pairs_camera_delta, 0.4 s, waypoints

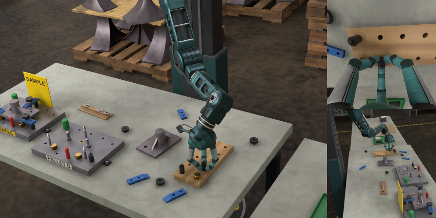R 138 192 1662, 8 85 52, 92 -27 29, 14, tips 0 -15 153, 13 8 152, -14 8 153. Base. Camera 1080, -8 -85 -52

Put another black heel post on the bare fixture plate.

position x=-4 y=-18 z=-9 rotation rx=+0.1 ry=+0.1 rz=+0.0 grip=-14 thumb thumb_x=+0 thumb_y=+6 thumb_z=-3 index index_x=-7 index_y=-4 index_z=-4 middle middle_x=+10 middle_y=-6 middle_z=-6
